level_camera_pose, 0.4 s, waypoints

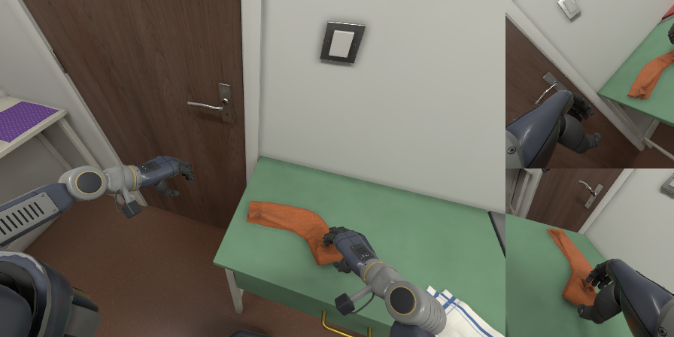R 214 611 245, -8 96 28, -25 -29 92, 44, tips 15 17 124, 21 76 125, 4 76 125, -12 77 121, -27 79 109. L -195 512 395, 24 94 24, -65 34 -68, 37, tips 15 -21 124, 21 -73 126, 4 -72 126, -13 -73 121, -28 -75 109. Base. Camera 1455, 0 74 67, 100 0 0
R553653311492596528475471592044t500500500i500500500m500500500r500500500l500500500 L451628349524594524435534432037t500500500i500500500m500500500r500500500l500500500 B500500500

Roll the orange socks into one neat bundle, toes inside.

R554658312493596528478471593032t500506500i500492500m500492500r500493500l500493500 Li500499500r500500501
